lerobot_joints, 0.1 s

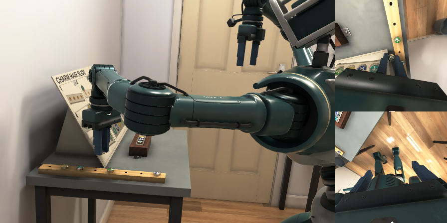R joints 146 34 -93 108 143 -101 79, 270 -101 1127, 0 0 -100, 0 -100 0, 110. L joints 97 60 -92 90 -87 93 -143, 490 355 869, 1 0 -100, -13 99 0, 18. Torso joints 263. Base. Camera -107 899 1178, 56 -80 -23, -81 -58 7
{"right_j1.pos": 145.8, "right_j2.pos": 33.6, "right_j3.pos": -92.8, "right_j4.pos": 107.9, "right_j5.pos": 143.5, "right_j6.pos": -101.3, "right_j7.pos": 78.8, "right_grip.pos": 100, "left_j1.pos": 96.6, "left_j2.pos": 60.2, "left_j3.pos": -92.1, "left_j4.pos": 90.3, "left_j5.pos": -86.8, "left_j6.pos": 93.4, "left_j7.pos": -142.6, "left_grip.pos": 17, "t1.pos": 263.3, "forward.pos": 0.0, "left.pos": 0.0, "turn_left.pos": 0.0}

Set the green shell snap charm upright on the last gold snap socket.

{"right_j1.pos": 145.8, "right_j2.pos": 33.7, "right_j3.pos": -92.9, "right_j4.pos": 108.1, "right_j5.pos": 143.4, "right_j6.pos": -101.2, "right_j7.pos": 78.8, "right_grip.pos": 100, "left_j1.pos": 98.2, "left_j2.pos": 54.1, "left_j3.pos": -93.3, "left_j4.pos": 89.9, "left_j5.pos": -85.4, "left_j6.pos": 93.2, "left_j7.pos": -117.4, "left_grip.pos": 0, "t1.pos": 263.9, "forward.pos": 0.2, "left.pos": 0.0, "turn_left.pos": 0.0}
